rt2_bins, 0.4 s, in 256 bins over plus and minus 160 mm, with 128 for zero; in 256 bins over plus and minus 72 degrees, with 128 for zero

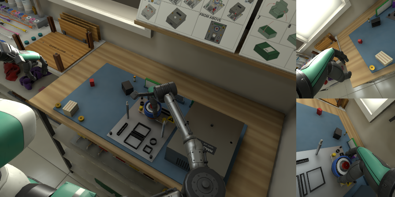R 598 -219 89, -2 -2 -100, 87 49 -2, 70, tips 14 -1 125, 24 84 126, 6 84 125, -10 42 56, -22 42 51. L 518 268 170, 0 -1 -100, -99 16 0, 34, tips 15 -22 124, 24 -71 125, 6 -72 126, -10 -40 66, -22 -39 59. Base. Camera 20 -381 811, 63 20 -75, 34 -94 4

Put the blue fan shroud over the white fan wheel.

0 128 128 126 128 128 128 109 128 128 128 128 128 128 128 128 128 128 129 128 128 128 128 128 128 128 128 128 128 164 128 128 128 128 128 128 128 128 128 128 128 128 128 128 128 128 128 128
